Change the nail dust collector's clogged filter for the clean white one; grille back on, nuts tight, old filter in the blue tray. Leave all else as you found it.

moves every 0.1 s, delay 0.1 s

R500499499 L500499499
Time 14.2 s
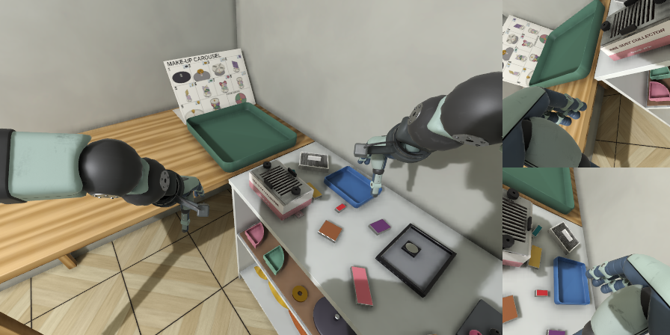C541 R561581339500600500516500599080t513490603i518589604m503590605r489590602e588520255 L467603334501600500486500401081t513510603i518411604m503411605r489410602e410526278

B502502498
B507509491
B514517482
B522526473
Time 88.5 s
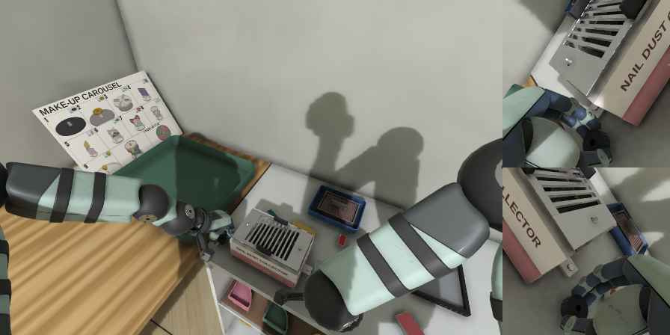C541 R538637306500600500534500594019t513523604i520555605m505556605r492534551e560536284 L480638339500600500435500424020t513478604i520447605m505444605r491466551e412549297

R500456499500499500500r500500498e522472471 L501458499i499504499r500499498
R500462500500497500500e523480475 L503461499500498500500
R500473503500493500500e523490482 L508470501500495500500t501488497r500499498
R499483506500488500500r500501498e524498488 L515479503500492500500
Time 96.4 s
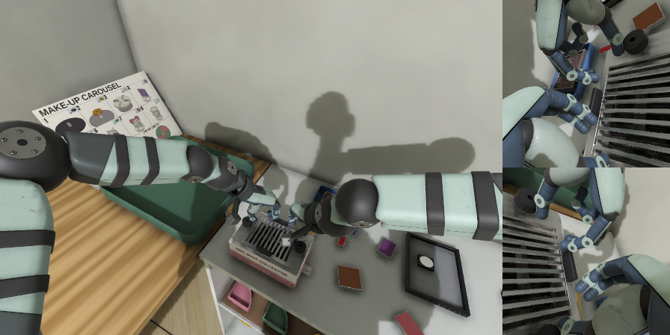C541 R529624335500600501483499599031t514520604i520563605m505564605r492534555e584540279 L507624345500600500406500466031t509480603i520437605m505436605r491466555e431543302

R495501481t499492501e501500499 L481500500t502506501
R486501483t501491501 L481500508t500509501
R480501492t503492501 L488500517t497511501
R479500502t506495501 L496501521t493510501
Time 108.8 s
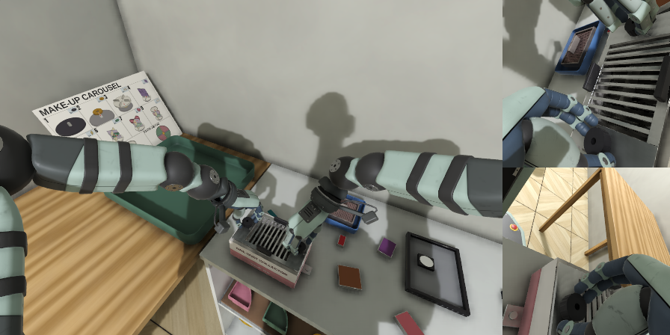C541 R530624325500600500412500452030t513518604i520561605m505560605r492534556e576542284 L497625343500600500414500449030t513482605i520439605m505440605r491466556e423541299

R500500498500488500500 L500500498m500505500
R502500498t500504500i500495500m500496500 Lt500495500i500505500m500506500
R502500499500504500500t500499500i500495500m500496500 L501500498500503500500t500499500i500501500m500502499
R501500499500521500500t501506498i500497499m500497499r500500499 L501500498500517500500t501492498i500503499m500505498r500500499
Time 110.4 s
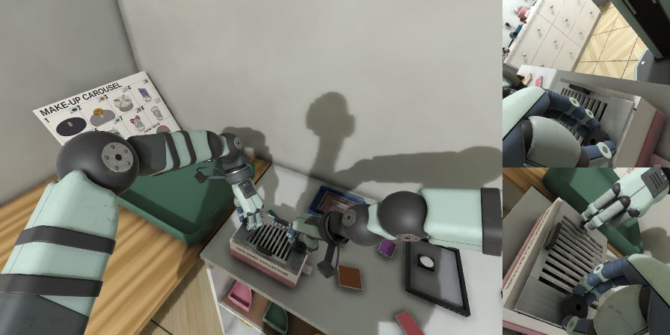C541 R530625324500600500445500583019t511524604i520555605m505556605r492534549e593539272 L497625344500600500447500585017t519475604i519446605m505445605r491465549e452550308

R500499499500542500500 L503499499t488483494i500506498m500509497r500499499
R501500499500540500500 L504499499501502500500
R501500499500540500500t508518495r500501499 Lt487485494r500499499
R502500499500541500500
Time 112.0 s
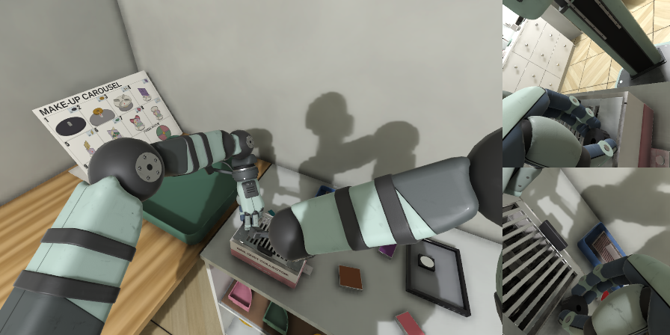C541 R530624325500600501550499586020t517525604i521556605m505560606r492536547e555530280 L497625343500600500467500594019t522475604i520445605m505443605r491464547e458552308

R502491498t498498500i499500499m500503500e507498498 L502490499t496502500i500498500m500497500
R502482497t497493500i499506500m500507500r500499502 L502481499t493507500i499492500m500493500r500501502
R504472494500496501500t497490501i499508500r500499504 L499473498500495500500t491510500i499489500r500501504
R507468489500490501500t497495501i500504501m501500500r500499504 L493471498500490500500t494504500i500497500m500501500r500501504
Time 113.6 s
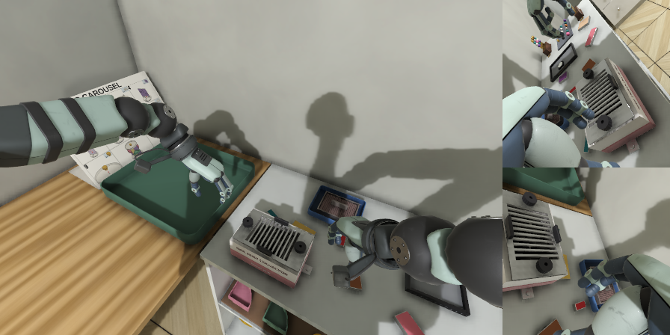C541 R542601306500600499492501600049t512508604i520570605m505571605r492534555e597525251 L475601344500600500403500526050t513491605i520429605m505429605r491466555e419534292

hold
hold
R501499498 L501499498
R503499498 L502499498
R504499497 L503499497
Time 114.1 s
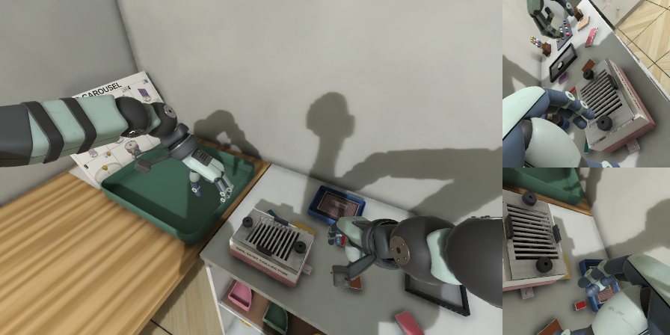C541 R542601306500600499492501600049t512508604i520570605m505571605r492534555e597525251 L475601344500600500403500526050t513491605i520429605m505429605r491466555e419534292

hold
L501499498
L500499499
hold
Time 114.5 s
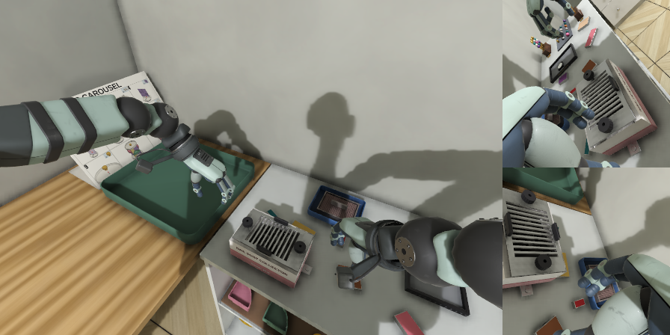C541 R543601305499600499492501600049t512508604i520570605m505571605r492534555e598525250 L476601344500600500403500526050t513491605i520429605m505429605r491466555e419534292

hold
hold
hold
hold
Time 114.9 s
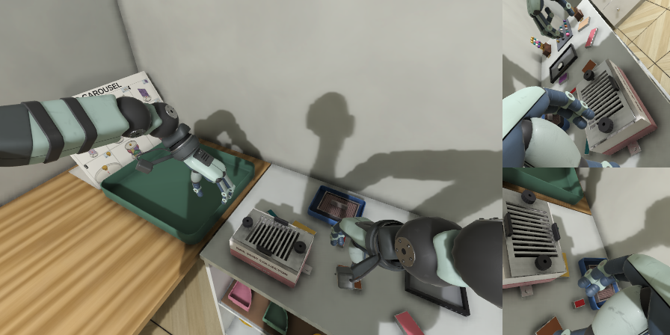C541 R543601305499600499492501600049t512508604i520570605m505571605r492534555e598525250 L476601344500600500403500526050t513491605i520429605m505429605r491466555e419534292

hold
hold
hold
hold
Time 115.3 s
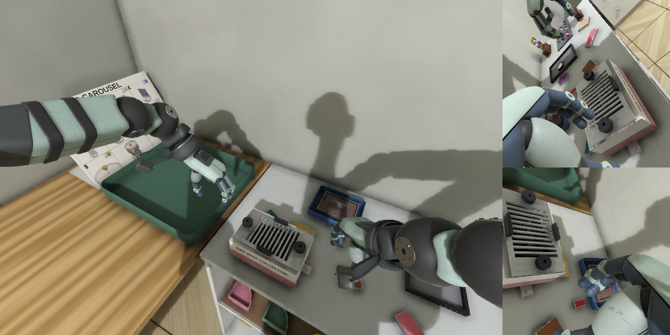C541 R543601305499600499492501600049t512508604i520570605m505571605r492534555e598525250 L476601344500600500403500526050t513491605i520429605m505429605r491466555e419534292

done
